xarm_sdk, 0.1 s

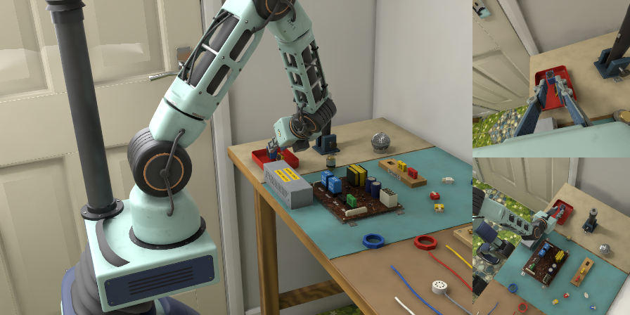R 410 346 63, -1 81 -58, 100 0 -1, 22. Base. Camera -121 -958 652, 27 87 -40, 94 -33 -6
arm.set_servo_cartesian([409.8, 346.1, 63.4, -179.0, -54.5, 89.3])
arm.set_gripper_position(135)
base.move(0.0, 0.0, 0.0)

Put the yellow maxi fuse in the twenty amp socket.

arm.set_servo_cartesian([421.6, 338.3, 95.4, -178.9, -54.5, 89.4])
